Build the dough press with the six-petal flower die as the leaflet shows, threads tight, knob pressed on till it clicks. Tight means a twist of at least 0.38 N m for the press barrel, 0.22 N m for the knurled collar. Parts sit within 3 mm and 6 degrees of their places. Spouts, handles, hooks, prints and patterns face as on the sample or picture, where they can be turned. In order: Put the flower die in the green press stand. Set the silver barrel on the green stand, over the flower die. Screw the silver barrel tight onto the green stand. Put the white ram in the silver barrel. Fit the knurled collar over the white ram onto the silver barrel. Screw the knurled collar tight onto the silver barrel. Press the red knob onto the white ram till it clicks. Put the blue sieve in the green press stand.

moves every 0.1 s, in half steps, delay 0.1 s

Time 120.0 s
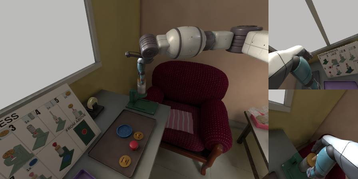C532 R512591426501600500489500599065t521515653i533600654m509600654e630531405 L431520272500600500599500486119t522514652i530370654m506370654e476513165

R502500501500402504500
R502500501498408503500e563528479
R502500501498414503500
R500500500498418503500
R499498502498420503500
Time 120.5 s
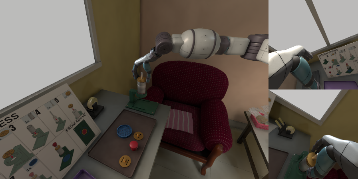C532 R512591426502600501419501559065t521515653i533600654m509600654e648538400 L431520272500600500599500486119t522514652i530370654m506370654e476513165

R497498501498422503500
R499500502497424501500
R500500500497424501500
R498498499497422501500
R498500499497420501500
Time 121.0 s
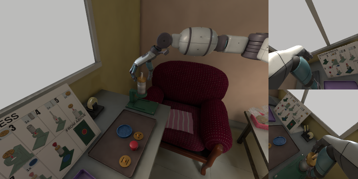C532 R512591427501600501400501495065t521515653i533600654m509600654e647537400 L431520272500600500599500486119t522514652i530370654m506370654e476513165

R496498500497412501500
R496498500498406499500
R496498500498400499500
R497500498498394499500
R497498498498390499500
